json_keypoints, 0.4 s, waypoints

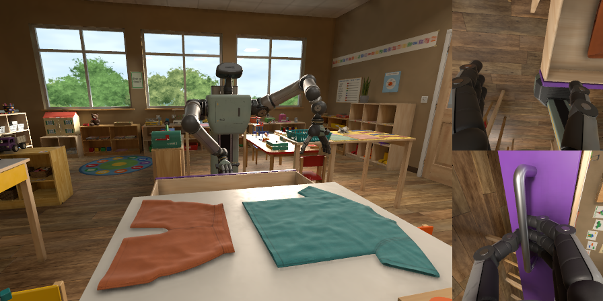R 423 -66 704, 89 1 -46, 46 2 89, 0, tips 0 -13 144, 23 3 145, 0 3 145, -23 4 144. L 540 399 885, 0 0 -100, 0 -100 0, 126, tips 0 76 145, 23 -74 147, 0 -74 147, -23 -74 147. Base. Camera 1619 -282 1167, -96 17 -23, 17 99 0
{"right": {"points": [316.7, -67.2, 758.5, 418.8, -65.9, 694.7, 428.0, -65.5, 712.5], "thumb": [0.0, -12.7, 143.8], "index": [23.0, 3.1, 144.6], "middle": [0.0, 3.2, 144.6], "ring": [-23.0, 3.5, 144.1]}, "left": {"points": [540.3, 398.8, 1005.4, 540.1, 325.6, 885.5, 540.2, 471.7, 885.3], "thumb": [0.0, 75.7, 144.9], "index": [23.0, -74.1, 146.5], "middle": [0.0, -74.1, 146.5], "ring": [-23.0, -74.1, 146.5]}, "base": [0.0, 0.0, 0.000]}

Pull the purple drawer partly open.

{"right": {"points": [362.7, -66.6, 760.9, 464.8, -65.4, 697.0, 474.0, -64.9, 714.8], "thumb": [0.0, 10.5, 130.6], "index": [23.0, -5.8, 140.2], "middle": [0.0, -6.0, 140.1], "ring": [-23.0, -6.3, 140.2]}, "left": {"points": [540.1, 398.7, 1005.6, 540.0, 325.6, 885.6, 540.1, 471.7, 885.5]}}
